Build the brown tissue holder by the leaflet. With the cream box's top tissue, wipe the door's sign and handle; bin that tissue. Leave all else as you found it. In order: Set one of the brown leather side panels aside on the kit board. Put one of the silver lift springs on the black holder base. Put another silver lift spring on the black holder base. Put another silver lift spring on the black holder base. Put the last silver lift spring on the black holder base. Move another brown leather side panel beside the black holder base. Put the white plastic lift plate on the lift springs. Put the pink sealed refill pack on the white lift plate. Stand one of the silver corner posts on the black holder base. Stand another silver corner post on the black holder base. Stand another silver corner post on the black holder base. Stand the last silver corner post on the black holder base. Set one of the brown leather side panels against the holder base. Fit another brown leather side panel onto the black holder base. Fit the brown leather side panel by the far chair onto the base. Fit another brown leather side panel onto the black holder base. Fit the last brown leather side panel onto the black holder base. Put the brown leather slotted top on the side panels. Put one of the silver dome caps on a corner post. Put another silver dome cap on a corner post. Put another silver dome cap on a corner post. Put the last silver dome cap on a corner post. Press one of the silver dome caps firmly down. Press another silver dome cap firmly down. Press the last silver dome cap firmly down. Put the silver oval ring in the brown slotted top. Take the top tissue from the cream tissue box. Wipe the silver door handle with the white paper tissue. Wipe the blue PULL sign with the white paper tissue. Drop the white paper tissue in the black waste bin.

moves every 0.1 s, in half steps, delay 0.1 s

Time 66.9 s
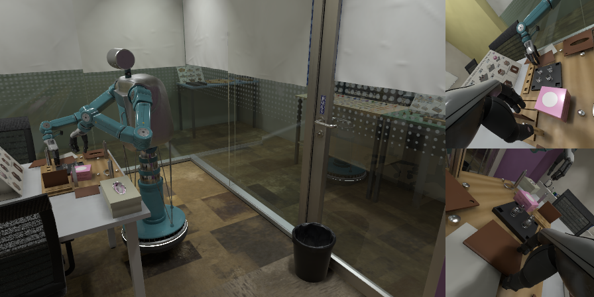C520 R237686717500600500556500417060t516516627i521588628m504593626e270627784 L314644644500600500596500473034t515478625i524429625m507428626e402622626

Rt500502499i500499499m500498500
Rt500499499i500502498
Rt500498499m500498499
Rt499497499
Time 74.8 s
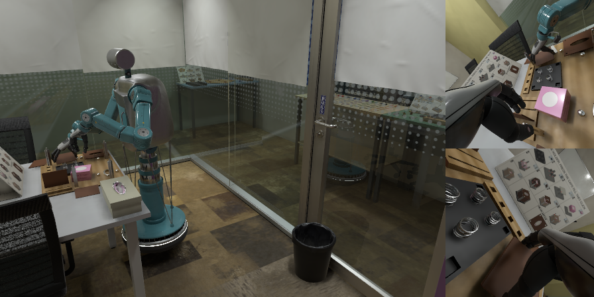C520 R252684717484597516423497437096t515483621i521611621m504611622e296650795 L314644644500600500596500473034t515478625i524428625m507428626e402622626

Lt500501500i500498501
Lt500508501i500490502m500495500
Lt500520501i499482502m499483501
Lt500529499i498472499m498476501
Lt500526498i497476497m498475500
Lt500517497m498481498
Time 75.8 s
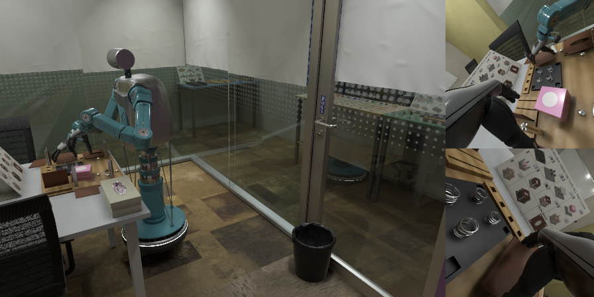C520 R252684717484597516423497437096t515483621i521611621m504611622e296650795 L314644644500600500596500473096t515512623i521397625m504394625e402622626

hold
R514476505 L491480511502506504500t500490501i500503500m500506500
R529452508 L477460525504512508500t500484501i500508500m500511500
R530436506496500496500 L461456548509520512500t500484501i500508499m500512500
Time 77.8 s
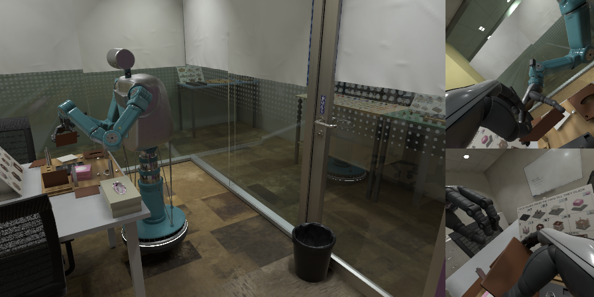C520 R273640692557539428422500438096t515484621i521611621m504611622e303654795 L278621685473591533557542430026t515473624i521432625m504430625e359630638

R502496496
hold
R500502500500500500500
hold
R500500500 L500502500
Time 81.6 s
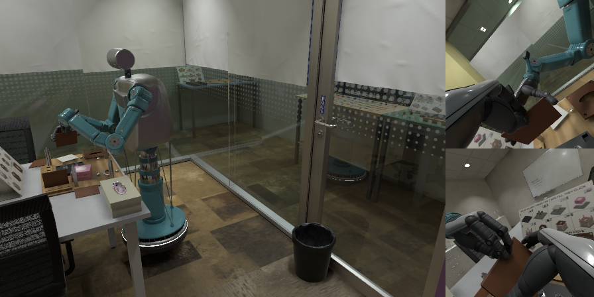C520 R273640691558537427422500438096t516481619i522614620m504614621e303654795 L276632688473590535557545431000t515461624i519447626m505447625e361636643

Rt501491495i500509494m500509493
Rt500493496
Rt497496497
Rt499498498i499500499
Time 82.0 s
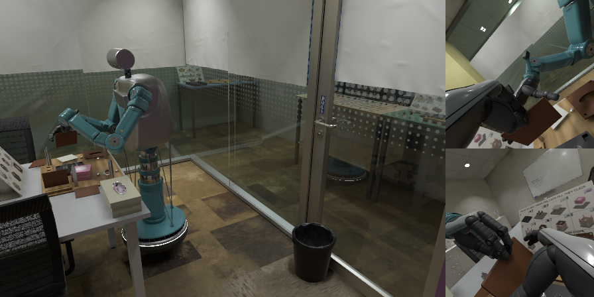C520 R273640692558537427422500438096t515472614i522623614m504623614e303654795 L276632688473590535557545431000t515461624i519447626m505447625e361635643

hold
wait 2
R483490521 L497496488498500498500
R468478544 L494496472494502494500
R465468556506494508500 L489518453485506491500
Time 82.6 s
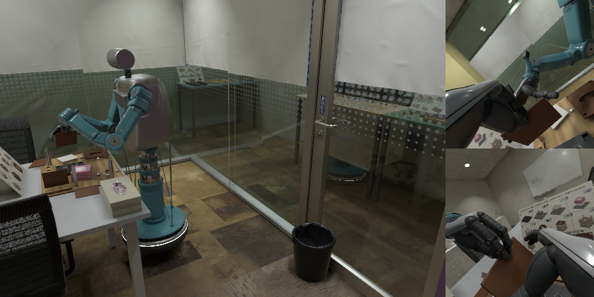C520 R271638694558537427422500438096t515471613i521622613m504623614e301653798 L276631686473590534557543430000t515461624i519447626m505447625e360634641

R471468558513488519500 L487546439479510487500
R476482565520482533500 L486560429477510485500
R478502575526478541500 L486562427477510485500
R478510579530476544500 L486562427477510485500
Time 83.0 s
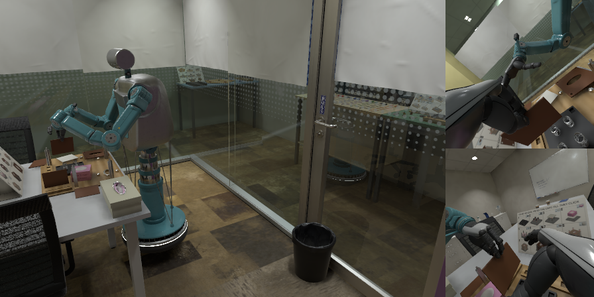C520 R265634706557551435427495432096t515471613i521622613m504623614e293648805 L274639675483596524556530423000t515461624i519447626m505447625e357630639

R480514579530476544500 L486562427477510485500
R480514579530474544500 L486560429477510485500
R480516579530474544500 L486556435477508487500
R482514579530474544500 L489550449481506489500
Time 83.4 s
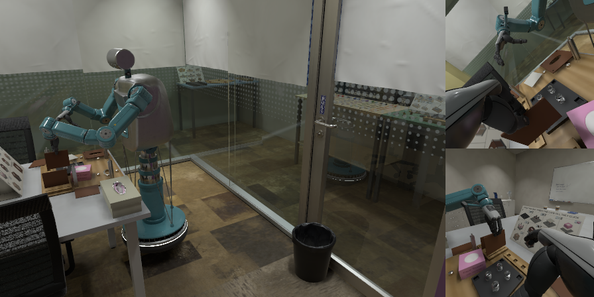C520 R260638724545579459443490419096t515471613i521622613m504623614e285639818 L271653658495599509552511415000t515461624i519447626m505447625e352624638

R482516579530476544500 L494540464488506493500
R482516579530476544500e497462550 L497522480
R484516575530476542500
R487514563526480535500
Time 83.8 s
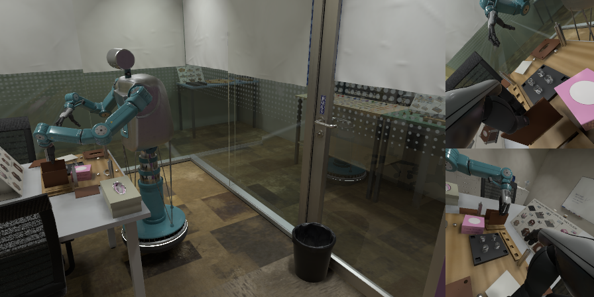C520 R256642742520597484462493408096t515471613i521622613m504623614e282630829 L270661650501600500549500413000t515461624i519447626m505447625e347621639

R491512549520486527500 L500500502
R495506526511492515500
R499502510
hold
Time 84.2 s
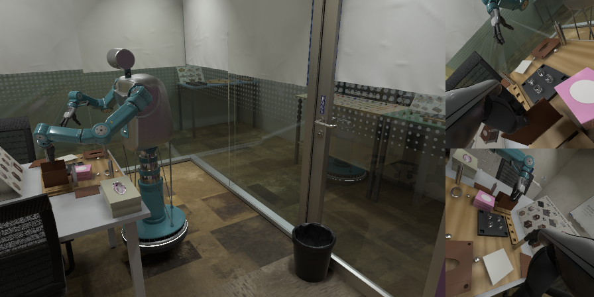C520 R253644753500600500473500404096t515471613i521622613m504623614e283624837 L270661650500600500549500413000t515461624i519447626m505447625e347621639

hold
L500506500504500500500
L500512498508498502500
L500516498510498501500
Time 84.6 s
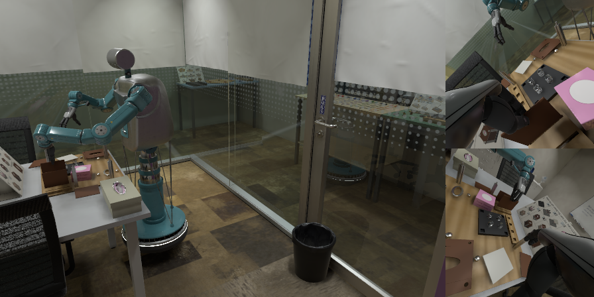C520 R253644753500600500473500404096t515471613i521622613m504623614e283624837 L270662650500600502549502413000t515461624i519447626m505447625e347621639

L500514498508500502500
L500512500
L500512500
hold
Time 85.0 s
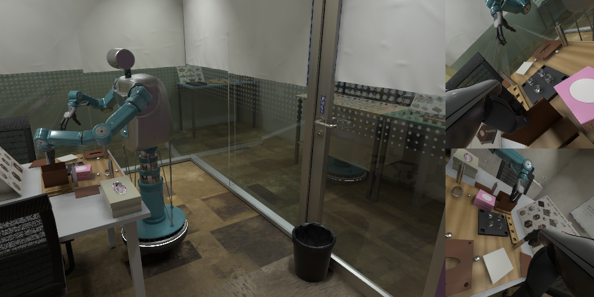C520 R253644753501600500473500404096t515471613i521622613m504623614e283624837 L270665650499600507549506413000t515461624i519447626m505447625e347622640

hold
hold
L500508500
L500514500
L500512500
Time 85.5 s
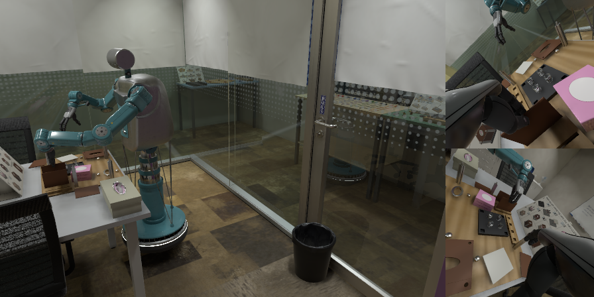C520 R253644753501600500473500404096t515471613i521622613m504623614e283624837 L270667650499600506549506413000t515461624i519447626m505447625e347623640

hold
hold
hold
Lt502490497i500508497m500503499
Lt501500500i500501500m500501500
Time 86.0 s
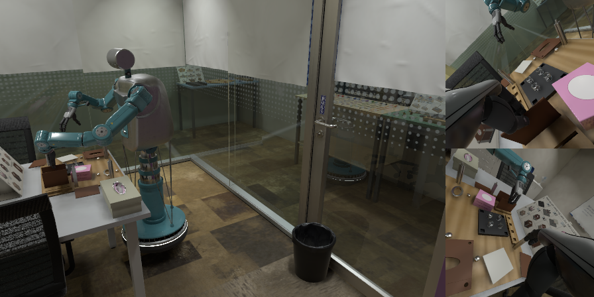C520 R253644753501600500473500404096t515471613i521622613m504623614e283624837 L270668650499600506549506413000t515461624i519447626m505447625e347623640

Lt500501500i500499500m500499500
Lt500501500i500498500m500498500
Lt500501499i500498499m500497499
Lt500502500i500497500m500497500
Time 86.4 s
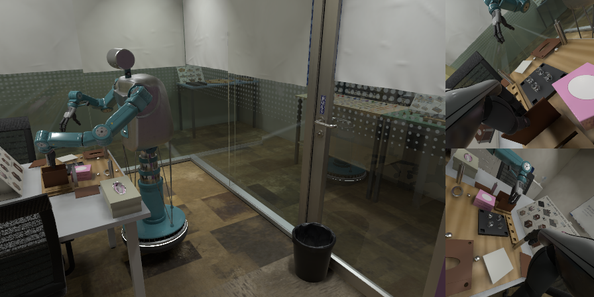C520 R253644753501600500473500404096t515471613i521622613m504623614e283624837 L270668650499600506549506413004t515464624i519445626m505445625e347623640

Lt500508500i500490500m500492500
Lt500509500i501489500m500490500
Lt500507500
Li501496500
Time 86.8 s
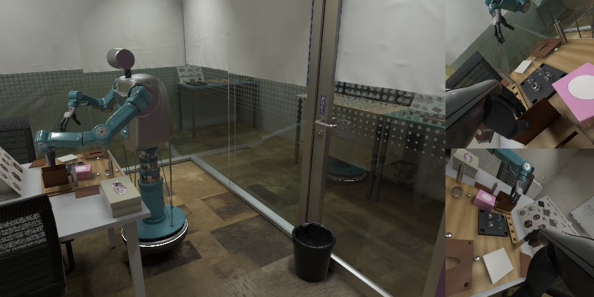C520 R253644753501600500473500404096t515471613i521622613m504623614e283624837 L270668650499600506549506413022t515472624i520435626m505435625e347623640

Li501499500
hold
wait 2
R495504490500506500500t500505503i500496503m500495504 L504474500500498500500m499500500
R493512480500512500500t500511507i500490508m500489508 L512450499500494500500
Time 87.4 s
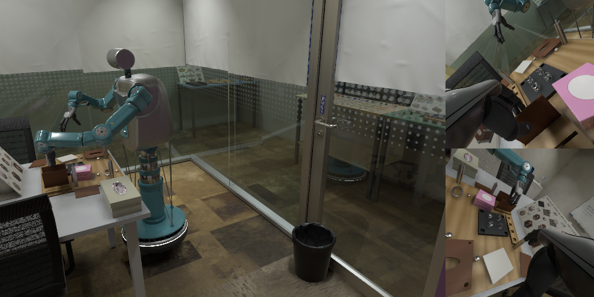C520 R253644753501600500473500404096t515471613i521622613m504623614e283624837 L270668650499600506549506413024t515473624i521434626m505434625e347623640

R488542471500522500500t500511507i500489508m500488508 L536444494498480498500
R486572463500530500500t500508505i500494504m500495504 L564450490498468498500
R484590457500532502500i500495502m500497502 L584456489498458498500
R483592455500532502500t500502501 L592464489498454498500
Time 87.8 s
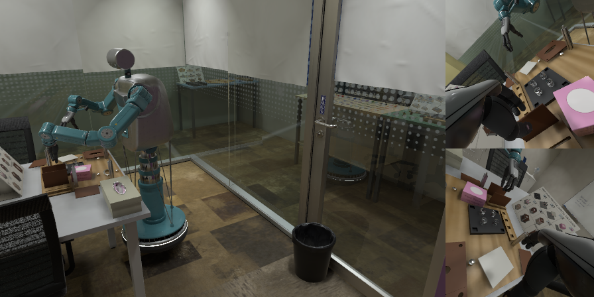C520 R250655746501600500456500410096t515482620i521612621m504612622e285633829 L279656648499600504564504423024t515473624i521434626m504434625e364626632

R483592455500532502500t501501501m500498501 L596468491498452498500
R484588459500530502500t500501500 L596468491498452498500
R488574467500524502500 L592468489498454496500
R493558476500518502500 L586470489498458496500
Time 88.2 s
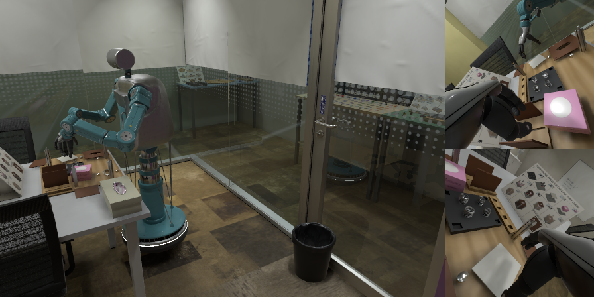C520 R247672738501600500439501420096t516484621i521610622m504611623e290641821 L297650646499600502584502446024t515473624i521434626m504434625e383626627

R495534488 L572476492498464498500
L554482495500472498500
L530490496500484498500
hold
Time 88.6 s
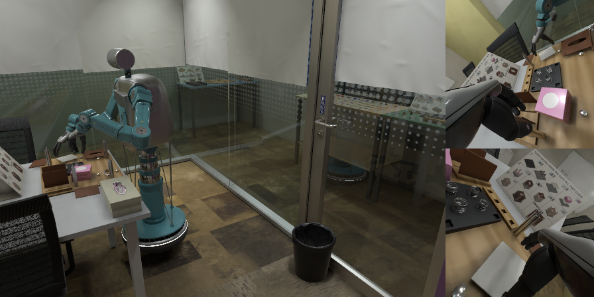C520 R246680735500600500433500425096t515484621i521610622m504610623e292644817 L313644644500600500596500471024t515473624i521434626m504434625e401620624

hold
hold
hold
hold
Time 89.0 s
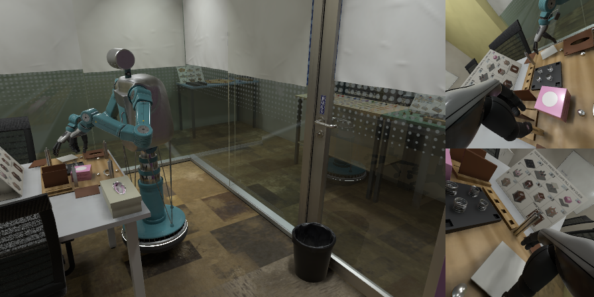C520 R246680735500600500433500425096t515484621i521610622m504610623e293644817 L314644644500600500596499473024t515473624i521434626m504434625e403619624

hold
R498500500
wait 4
R500502500
R500520502498502498500
R502540502
R502542502
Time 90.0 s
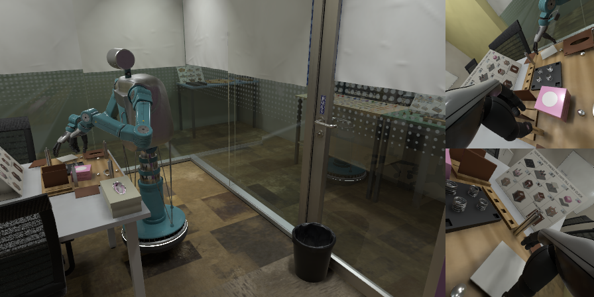C520 R245682735501600500433500426096t515484621i521610622m504610623e294645818 L314644644500600500596500473024t515473624i521434626m504434625e403619624

R500534500
R500520500
hold
hold
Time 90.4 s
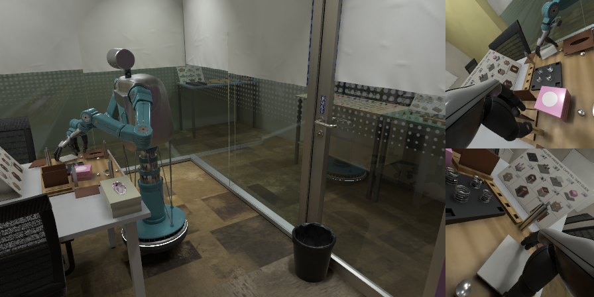C520 R246688735501600499433500426096t515484621i521610622m504610623e295646817 L314644644500600500596499473024t515473624i521434626m504434625e403619624

hold
Rt500504503i500496503m500494502
Ri500491504
Rt500504502i500496502
Rt500503501m500496500
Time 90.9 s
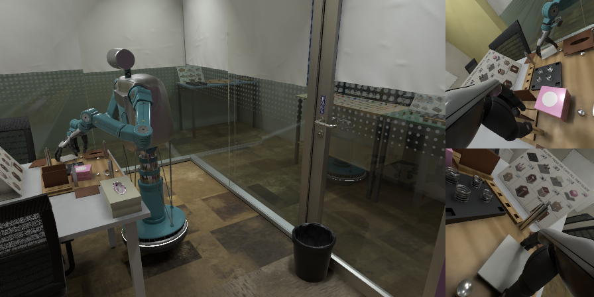C520 R246688735501600499433500426096t515487623i521605624m504605625e295646817 L314644644500600500596499473024t515473624i521434626m504434625e403619624

Rt500503501i500503499m500496500
Rt500499500i500502499m499500500
Rt500503501i500498501m500499501
Rt500508502i500495502m500498501
Rt500510502i500494502m500496500
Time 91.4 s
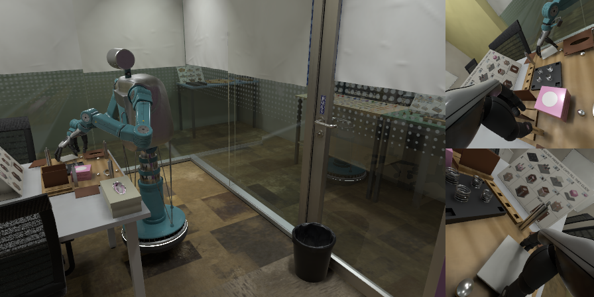C520 R246688735501600499433500426096t515489623i521605625m504604626e295646817 L314644644500600500596499473024t515473624i521434626m504434625e403619624

Rm500496500
Rt500512503i500491502m500492500
Rm500491500
Rt500510503i500494502m500493500
Rt500510502i500496501
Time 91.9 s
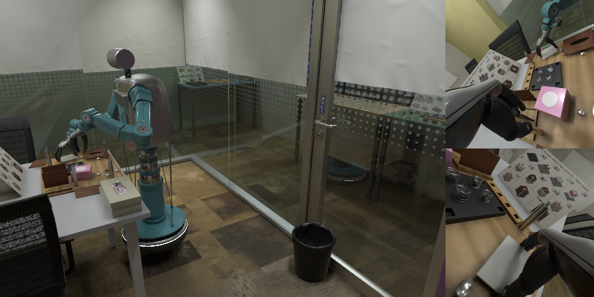C520 R246688735501600499433500426096t515489623i521602625m504602625e295646817 L314644644500600500596499473024t515473624i521434626m504434625e403619624

Rt500512503i500495502
Rt500514503i500493502
Rm500494501
hold
Rm500493501
R500496500
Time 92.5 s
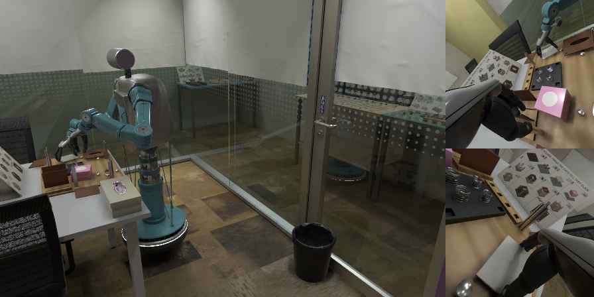C520 R246688735501600499433500426096t515489623i521603625m504602625e295646817 L314644644500600500596499473024t515473624i521434626m504434625e403619624

R500486500m500493500
R500476500
R500472498
R498478500
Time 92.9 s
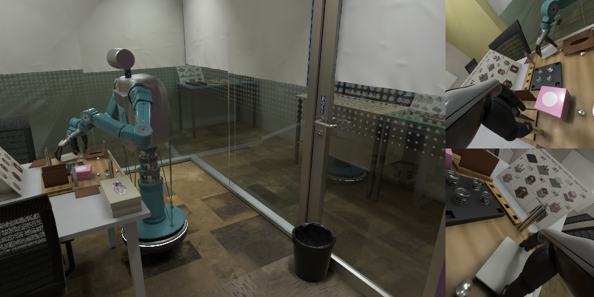C520 R246685735501600499433500426096t516489623i521602625m504602625e294645818 L314644644500600500596499473024t515473624i521434626m504434625e403619624

hold
R500498500
hold
hold
R507484488500502500500
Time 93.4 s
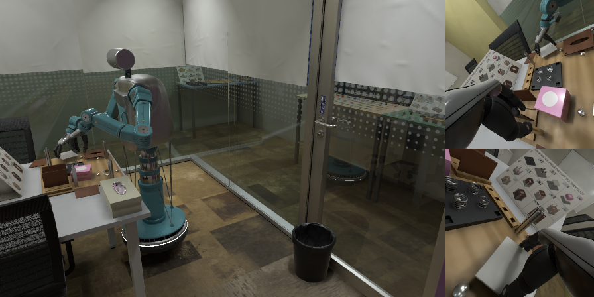C520 R246683735501600499433500426096t516489623i521602625m504602625e294645818 L314644644500600500596499473024t515473624i521434626m504434625e403619624

R516470471500506500500
R531472444500512500500
R542482422500516500500
R549488411500516500500
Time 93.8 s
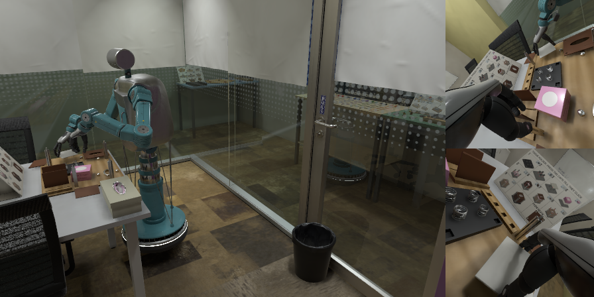C520 R250678727501600499428500430096t516489623i521602625m504602625e295649807 L314644644500600499596499473024t515473624i521434626m504434625e403619624

R551490409500518500500
R553490411500518500500
R551490409500518500500e505500416
R549490411500516500500e484484425
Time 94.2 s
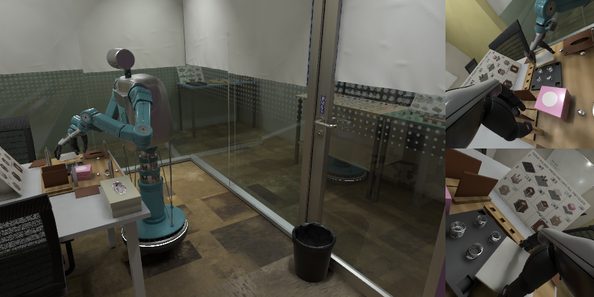C520 R261676708501600499420500440096t516489623i521602625m504602625e298651787 L314644644500600499596499473024t515473624i521434626m504434625e403619624

R546492417500516500500e492484426
R538498434498514500500
R529504452498510500500
R515504475
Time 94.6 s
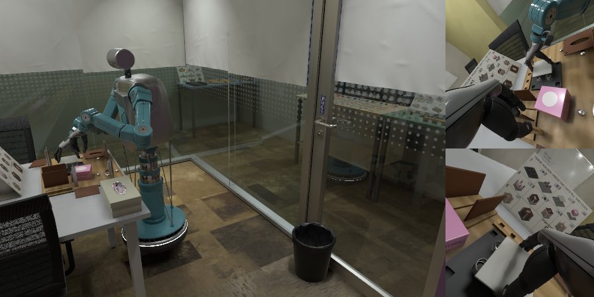C520 R269675693501600499414500449096t516489623i521602625m504602625e298649776 L314644644501600499596499473024t515473624i521434626m504434625e403619624

hold
hold
Rt499513503i500495501m501493501
R500502500
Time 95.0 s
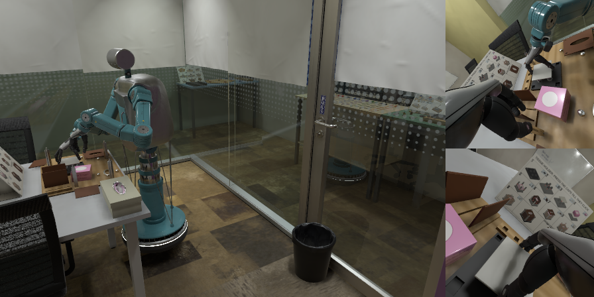C520 R271676690501600498413500451096t516489623i521602625m504602625e300649773 L314644644500600500596499473024t515473624i521434626m504434625e403619624

R498508502494500496500
R498514504488500493500
R498518504488500493500
R498518500
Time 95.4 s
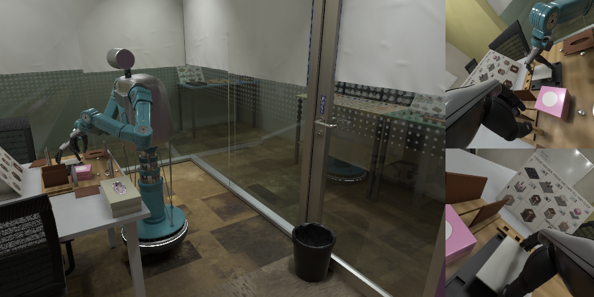C520 R271677690503600494413500451096t515489624i521602625m505602625e300650775 L314644644500600500596500473024t515473624i521434626m504434625e403619624

R498510500498500498500
hold
R500500500
hold
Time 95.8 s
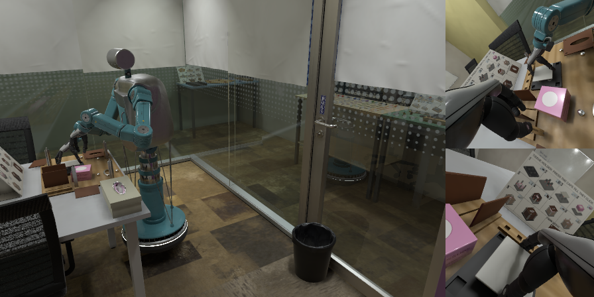C520 R271680690505599491413500450096t515489624i521602625m505602625e301650777 L314644644500600500596499473024t515473624i521434626m504434625e403619624

Rt500511503i499496502m500493501
Rt500505501i500498500m500497500
Rt500499500i501500500m500501500
Ri500501500
